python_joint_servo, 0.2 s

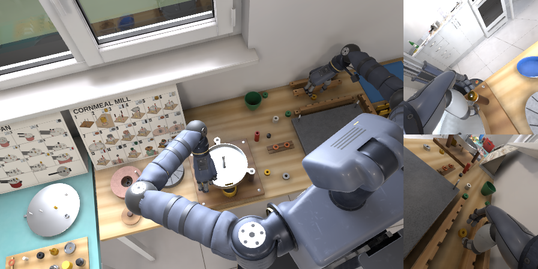R joints 43 50 -45 53 102 -75 -90, 543 -410 49, 0 0 -100, 26 97 0, 36, tips 15 22 124, 24 73 125, 7 72 125, -10 40 66, -22 39 59. L joints 78 40 -101 97 102 -101 -139, 399 224 120, 0 0 -100, 95 -31 0, 36, tips 14 -20 124, 23 -72 125, 7 -72 126, -10 -40 66, -21 -39 60. Torso joints 749. Base. Camera -47 341 1307, 46 -15 -88, -46 -88 -9
right.servo_j([0.759, 0.872, -0.793, 0.924, 1.788, -1.306, -1.574])
right.gripper.move(0.036)
right.move_thumb(0.015, 0.022, 0.124)
right.move_index(0.024, 0.073, 0.125)
right.move_middle(0.007, 0.072, 0.125)
right.move_ring(-0.010, 0.040, 0.066)
right.move_little(-0.022, 0.039, 0.059)
left.servo_j([1.368, 0.697, -1.771, 1.694, 1.788, -1.759, -2.434])
left.gripper.move(0.036)
left.move_thumb(0.014, -0.020, 0.124)
left.move_index(0.023, -0.072, 0.125)
left.move_middle(0.007, -0.072, 0.126)
left.move_ring(-0.010, -0.040, 0.066)
left.move_little(-0.021, -0.039, 0.060)
torso.move(0.749)
base.move(0.000, 0.000, 0.000)

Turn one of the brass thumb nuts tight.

right.servo_j([0.757, 0.875, -0.793, 0.930, 1.788, -1.305, -1.571])
right.move_thumb(0.015, 0.021, 0.124)
right.move_index(0.024, 0.073, 0.126)
right.move_middle(0.007, 0.072, 0.126)
left.servo_j([1.367, 0.700, -1.769, 1.696, 1.791, -1.757, -2.428])
left.gripper.move(0.034)
left.move_thumb(0.015, -0.022, 0.124)
left.move_middle(0.006, -0.071, 0.125)
left.move_ring(-0.010, -0.041, 0.066)
